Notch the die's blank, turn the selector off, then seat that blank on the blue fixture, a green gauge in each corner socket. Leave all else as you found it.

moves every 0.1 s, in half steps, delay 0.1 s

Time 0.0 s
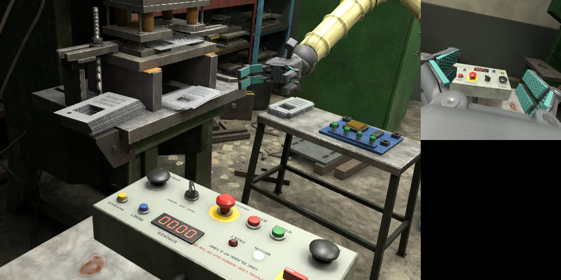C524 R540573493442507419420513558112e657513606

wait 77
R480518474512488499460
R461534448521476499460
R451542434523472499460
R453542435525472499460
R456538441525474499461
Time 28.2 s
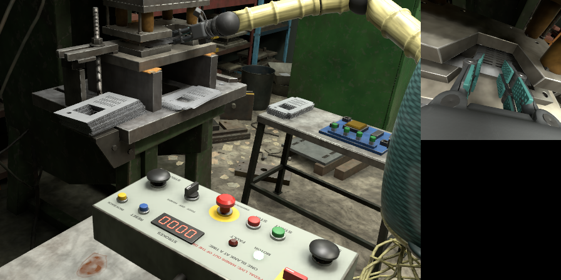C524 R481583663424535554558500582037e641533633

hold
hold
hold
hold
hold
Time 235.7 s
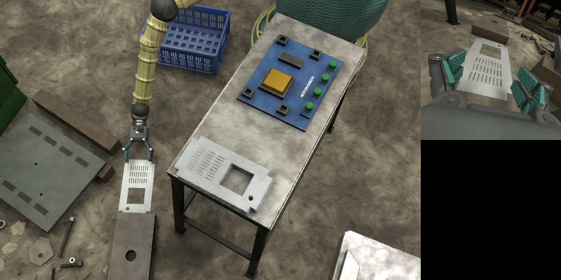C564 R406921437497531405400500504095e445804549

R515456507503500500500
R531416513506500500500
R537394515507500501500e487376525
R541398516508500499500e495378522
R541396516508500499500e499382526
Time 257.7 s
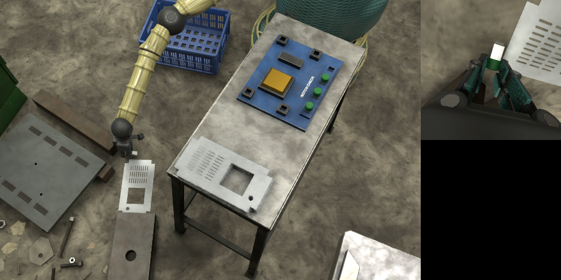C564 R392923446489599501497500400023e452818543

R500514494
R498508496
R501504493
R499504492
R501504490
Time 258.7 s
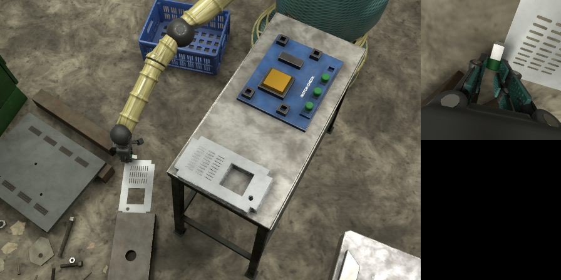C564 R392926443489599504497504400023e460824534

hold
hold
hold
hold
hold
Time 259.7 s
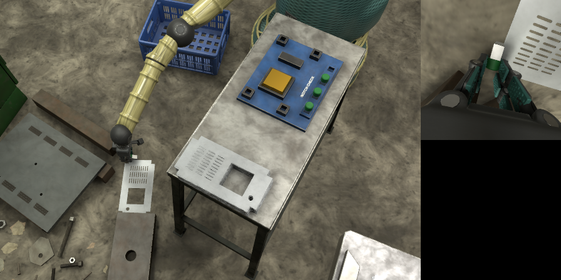C564 R392926443489599504497504400023e460824534

hold
hold
hold
hold
hold
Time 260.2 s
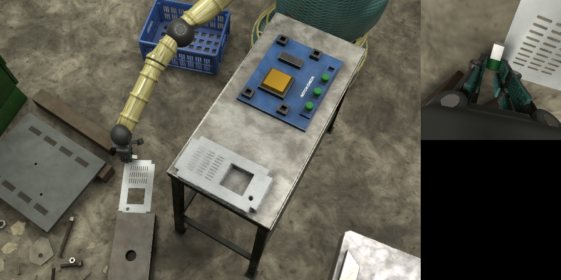C564 R392926443489599504497504400023e460824534

hold
hold
hold
hold
hold
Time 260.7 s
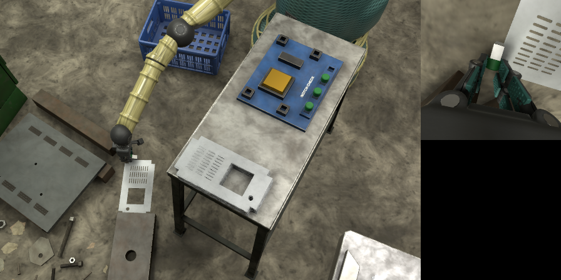C564 R392926443489599504497504400023e460824534

hold
hold
hold
hold
hold
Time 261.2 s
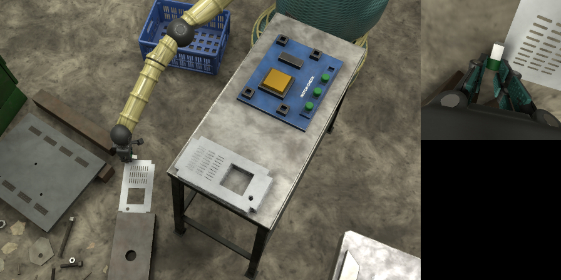C564 R392926443489599504497504400023e460824534

hold
hold
hold
hold
hold
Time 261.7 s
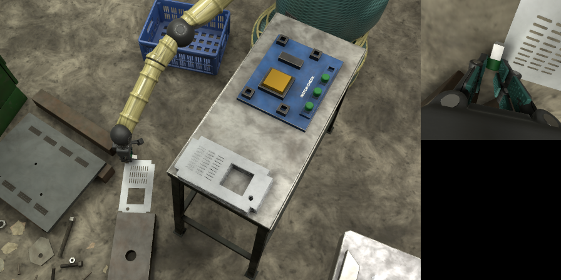C564 R392926443489599504497504400023e460824534

hold
hold
hold
hold
hold
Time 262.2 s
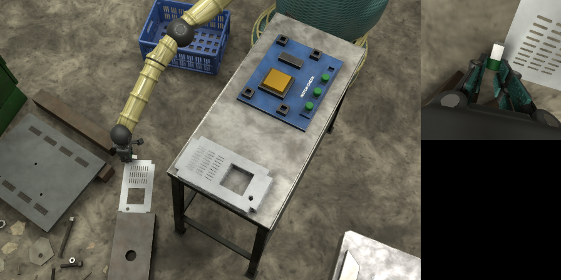C564 R392926443489599504497504400023e460824534

hold
hold
hold
hold
hold
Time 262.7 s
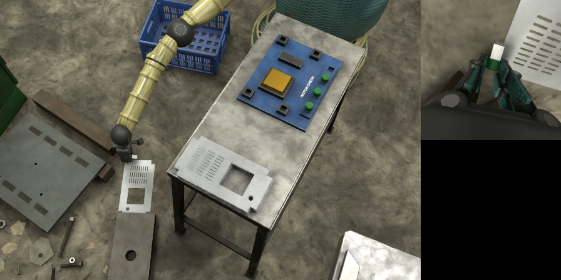C564 R392926443489599504497504400023e460824534

hold
hold
hold
hold
R501498496482500503500
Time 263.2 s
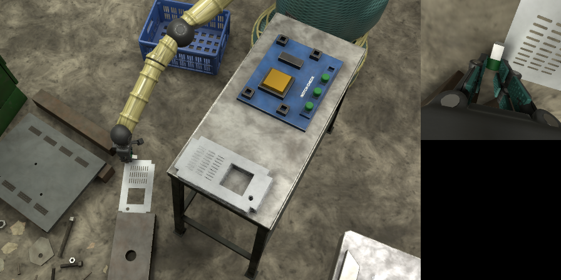C564 R392926443489599504497504400023e460824534

R501494498468498504500
R500488503465506502500
R503484505469516500500
R505482507470524501500
R506482505470526501500
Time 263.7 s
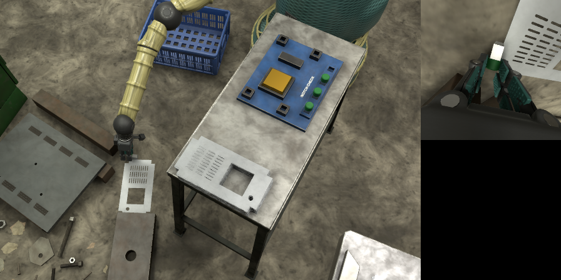C564 R392925445486598484494483402024e445817553

R507484504473528501500
R507484504476530501500
R509486505476530503500
R509484502475530505500
R512484502475528508500e486484532
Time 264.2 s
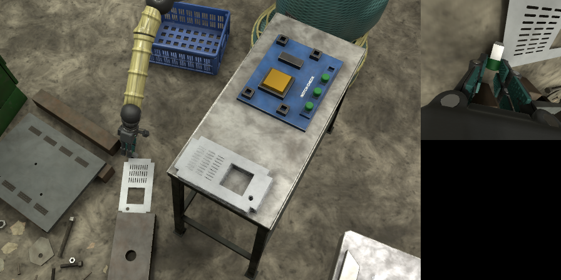C564 R394922448477592468471462412024e438810567

R512486502477528509500e490488528
R512486502478528510500
R511484499478526510500
R513488500478524513500
R513490500479524516500
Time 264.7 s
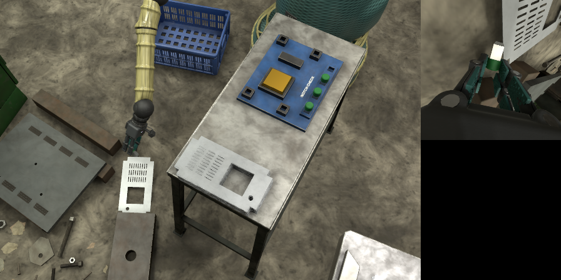C564 R397919450460582458456443431024e435807574

R513490500479524519500
R513490500480524520500
R511490499482522521500
R511490499482522524500
R511492499482518527500e511544496
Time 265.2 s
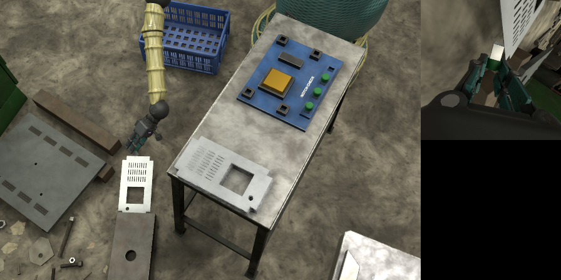C564 R400917450439566457454426452024e436816578

R510492498485516530500e515546489
R510496498485514530500
R511494496487514531500
R508496496490514531500
R508496496490514531500
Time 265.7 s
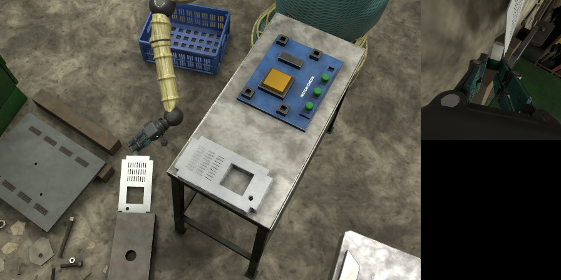C564 R402916450418542460469410468024e440827575

R507496498491512532500
R507496495493510533500
R508500491496512533500
R508500488497514529500
R506500492499510517500
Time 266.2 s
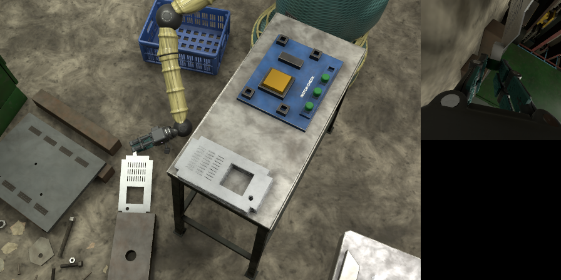C564 R404915449406514468494403476024e447836564

R504498498
hold
hold
R500498500497500500500
hold
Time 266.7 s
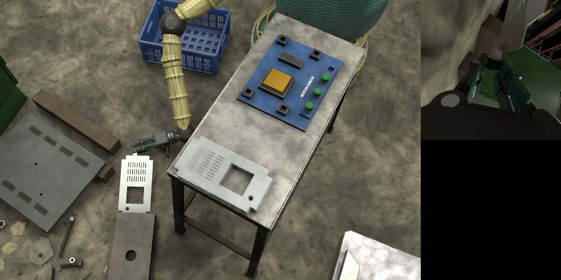C564 R405916448404507473500403476024e450839559

hold
hold
hold
hold
hold
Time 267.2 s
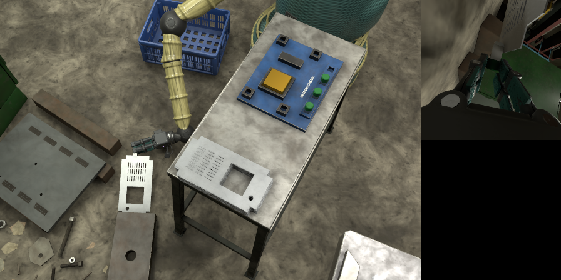C564 R405915448404506473500403477024e450839559

hold
hold
hold
hold
hold
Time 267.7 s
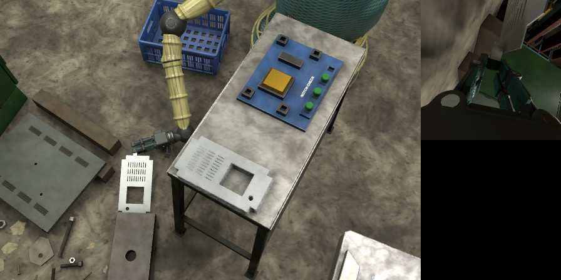C564 R405915448404506473500403477023e450839559

hold
hold
hold
hold
hold
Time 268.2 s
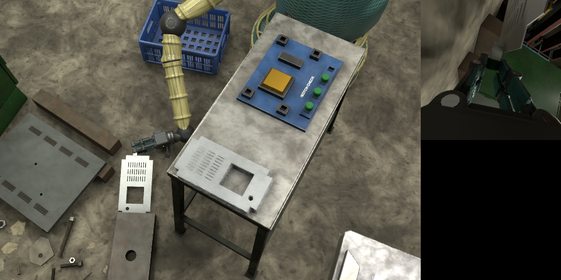C564 R405915448404506473500403477023e450839559

hold
hold
hold
hold
hold
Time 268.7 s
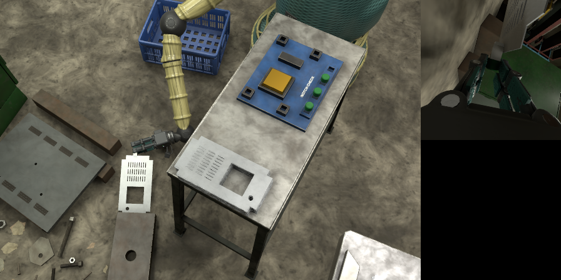C564 R405915448404506473500403477023e450839559

hold
hold
hold
hold
hold
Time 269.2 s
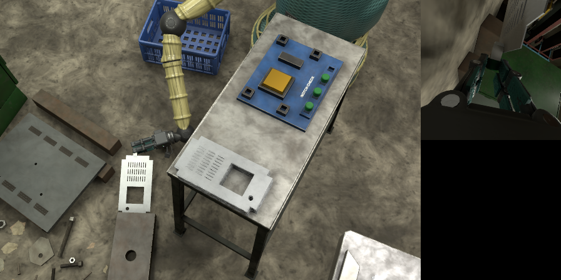C564 R405915448404506473500403477023e450839559

R503504500500506487500
R504508501499510473500
R504506501499510467500
R503506503500510466500e490496515
R504506501500512466500
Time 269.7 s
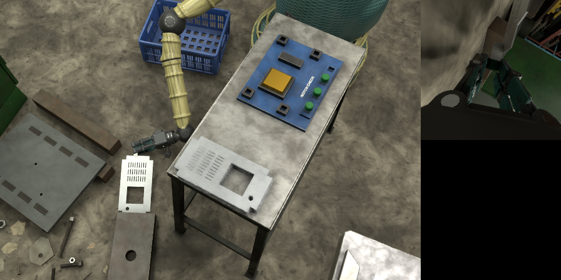C564 R406917448405522478483404478023e449838561

R503508503499512467500
R503508503499510467500
R504508501499510467500
R504506501497512466500
R503508503497510466500
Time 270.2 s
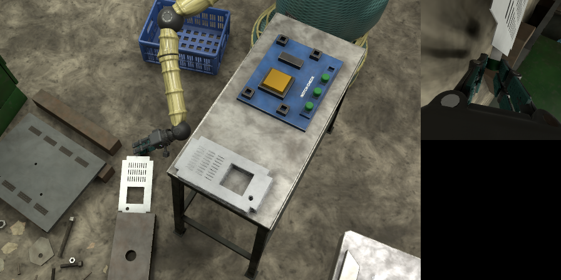C564 R407920449415550487452414482023e447837564

R503508503497508466500
R503508503499508467500
R502506501497508466500
R502506501497506466500e497506510
R503506500497506466500
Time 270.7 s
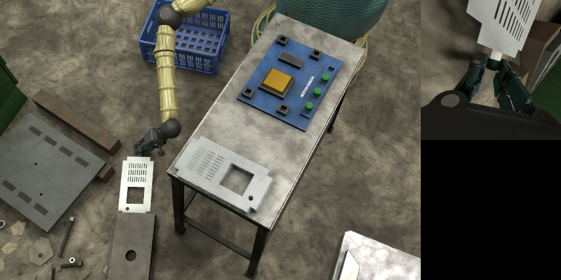C564 R408922449434575493426434489023e446836566

R504508501497508466500
R502506501497508466500
R502506501497506466500
R502504501497506466500
R502502501497506466500
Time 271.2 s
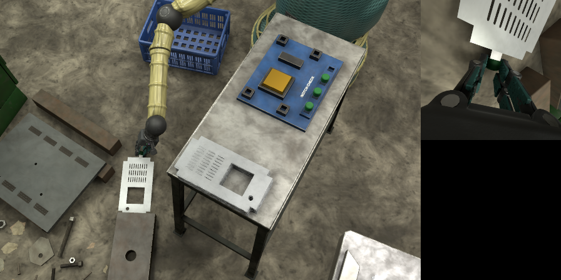C564 R408925449461592494408461495023e446837567

R500502500497506466500
R501504498500506466500
R503504500500508466500
R502504501499506470500
R499504502497504482500
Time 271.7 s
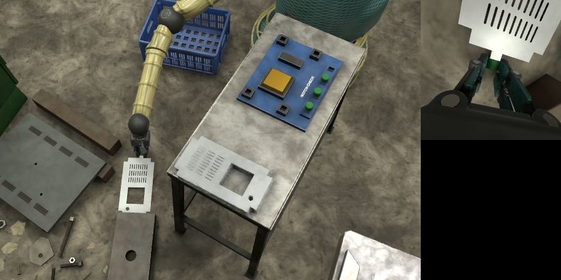C564 R409926449492600495400492501023e448839564

R498502499
R500500497
R500500497
hold
R500498500
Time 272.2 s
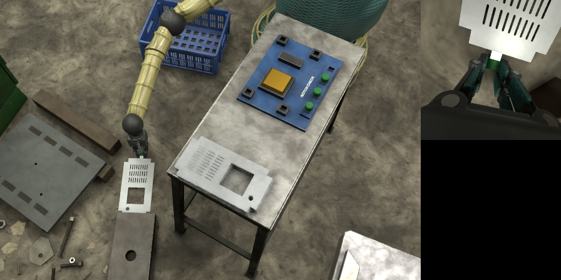C564 R409927449500600494400500503023e449840563

hold
hold
hold
hold
hold
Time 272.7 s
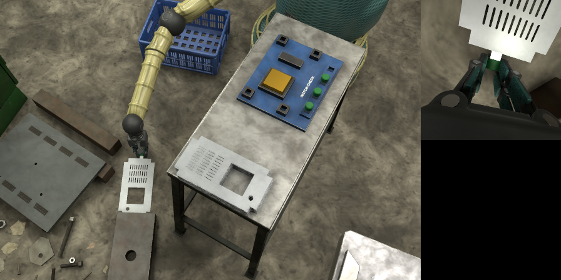C564 R409927449500600494400500503023e449840563

hold
hold
hold
hold
hold
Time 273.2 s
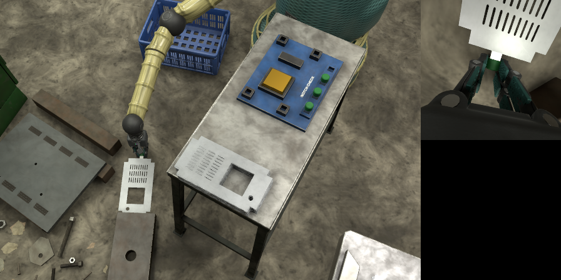C564 R409927449500600494400500503023e449840563

hold
hold
hold
hold
hold
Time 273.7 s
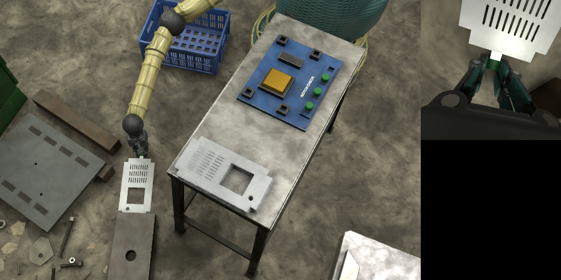C564 R409927449500600494400500503023e449840563

hold
hold
hold
hold
hold
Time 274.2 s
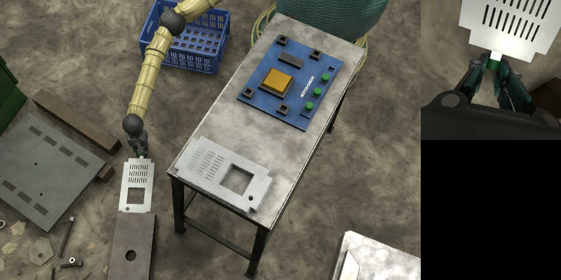C564 R409927449500600494400500503023e449840563

hold
hold
hold
hold
hold
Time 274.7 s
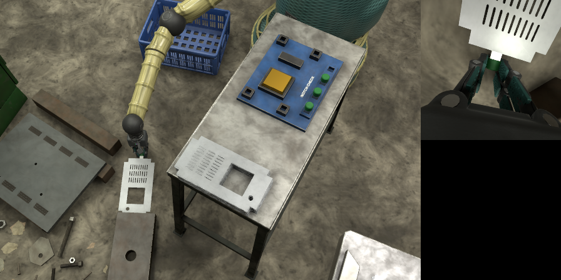C564 R409927449500600494400500503023e449840563

hold
R500500500500500500540
R500500500500500500540
R500498500500500500540
R500498500500500500540
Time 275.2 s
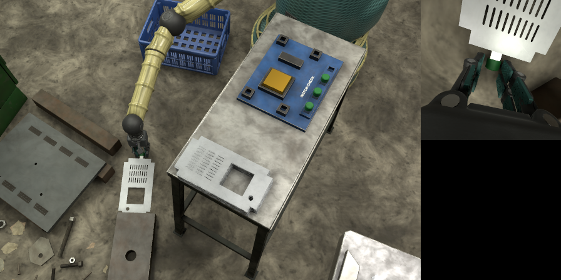C564 R409927449500600494400500503047e449840562

R500500500500500500540
R500500500500500500537
hold
hold
R500498500
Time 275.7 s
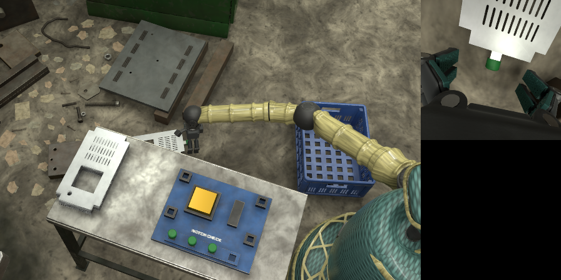C562 R483980501494600499483500598112e603893485

R500478500
R500454500e510488513
R498434501
R502426499
R501414502
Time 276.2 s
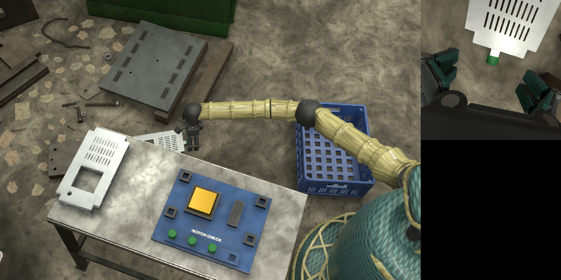C562 R483971501494600499483500598112e604890487

R500414500
R500444500
hold
R500500500
hold
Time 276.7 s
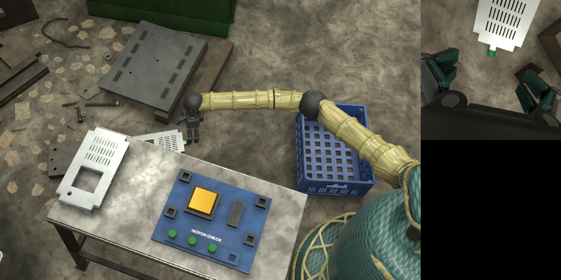C562 R484955501494600499483500598112e606882492

hold
hold
hold
hold
hold
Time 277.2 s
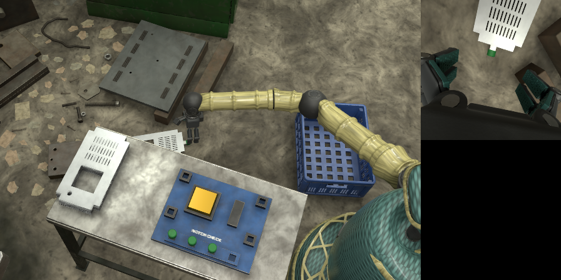C562 R483955501494600499483500598112e606882492

hold
hold
hold
hold
hold
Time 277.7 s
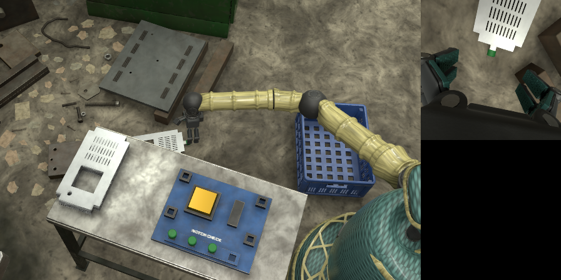C562 R483955501494600499483500598112e606882492

hold
hold
hold
hold
hold
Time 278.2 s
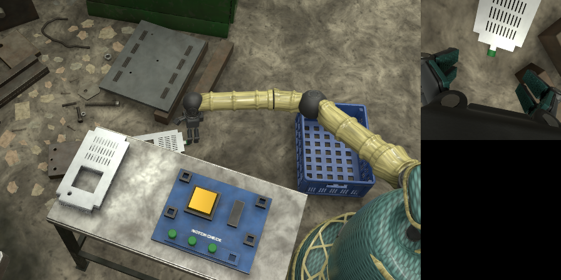C562 R483955501494600499483500598112e606882492

R499500498
R496502498500500503500
R492504496501500504500
R486504495502500506500
R478506492503498510500e498492501
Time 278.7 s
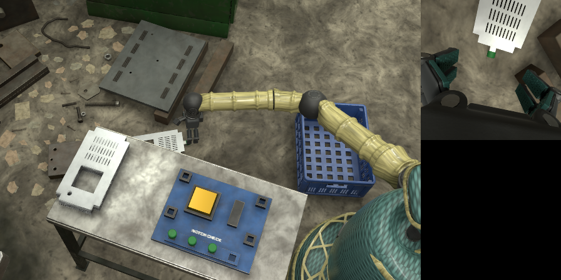C562 R483955501492600499483500598112e606883492

R475508491503498513500e498488504
R473508491502498516500e499486506
R470510488501498517500e499486506
R466510486502500519500e498484504
R464512483502498522500e498484504
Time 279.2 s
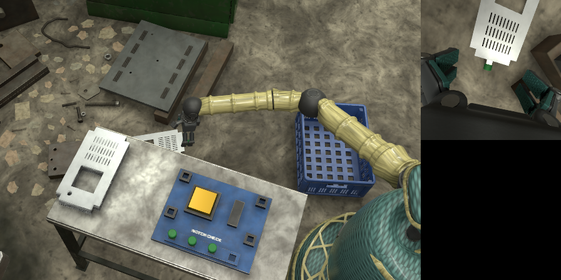C562 R476958498480598501481496598112e605880492

R462510484501498524500e499482506
R462510484500498526500e502482506
R465512481498498527500e501478507
R466510483499498528500e501478507
R469506483499498528500e503476508
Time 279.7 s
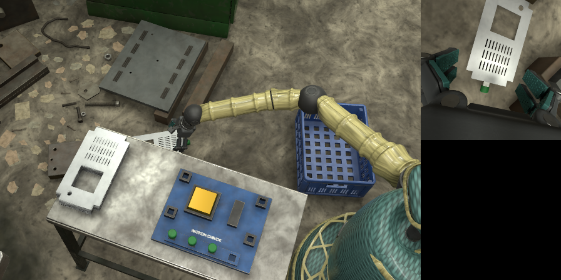C562 R465962494460592501482491598112e604875493

R475508484497496528500e503476508
R479506486495496529500e502474509
R483504488495498529500e501474507
R488502491492498529500e503474508
R494498495492498529500e503474508
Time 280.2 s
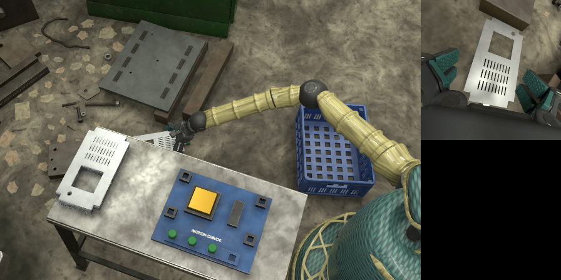C562 R459964490438578498482489598112e604868495

R499498498494498528500e503476508
R506496501492498526500e503476508
R509492505491498525500e502474506
R515490509490498526500e502474506
R519488511491498525500e502476506
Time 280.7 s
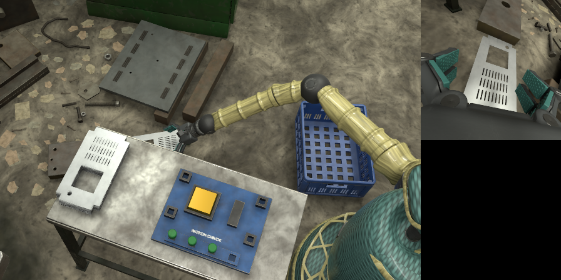C562 R459963490420560492483491598112e604861496

R523490513493498523500e501476504
R524484517493498523500e501478504
R525484519492500519500e506478505
R525484519494500518500e502478503
R525482519495498516500e502482503
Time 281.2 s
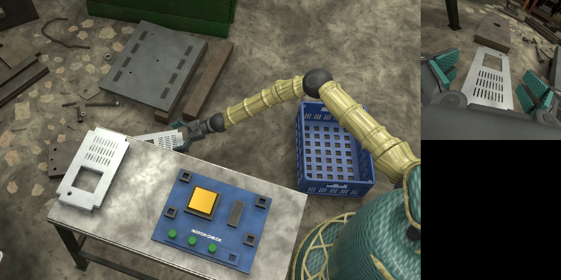C562 R465959494409540487484495599112e606854498

R525486519494498515500e501484502
R523484520495500514500e501484502
R519486515496500511500e504486502
R518488514496500508500e502492503
R514490512496500508500e501496502
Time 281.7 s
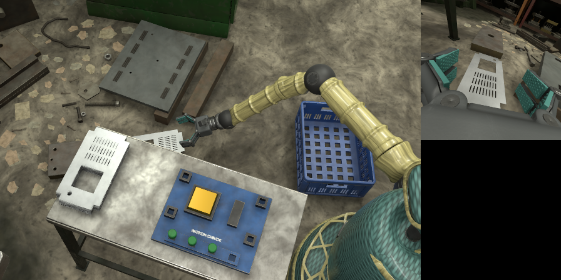C562 R471955499405527485484498599112e606849499

R512492509498500507500e500494500
R506494505
hold
hold
hold
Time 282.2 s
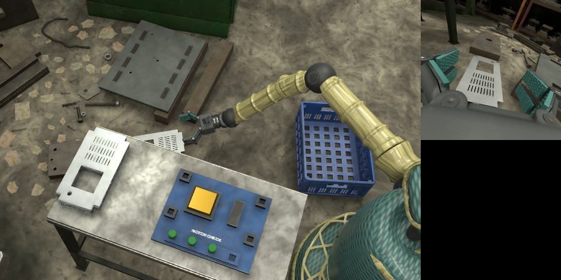C562 R474953501404523485484499599112e607848499

hold
hold
hold
hold
R497530500
